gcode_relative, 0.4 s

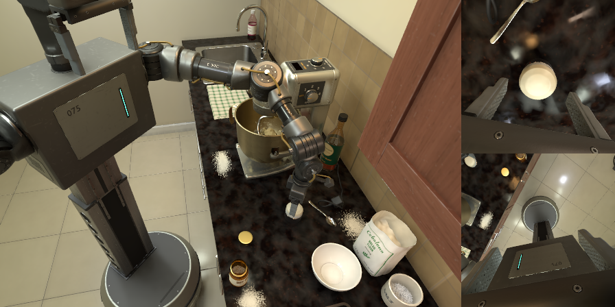R 314 -39 700, 0 0 -100, 0 -100 0, 110. L 629 315 91, 0 0 -100, 16 -99 0, 84. Camera 780 -326 933, -40 59 -70, 83 56 0

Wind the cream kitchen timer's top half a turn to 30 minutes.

T2 G91 G1 X-0.3 Y-0.4 Z-31.5
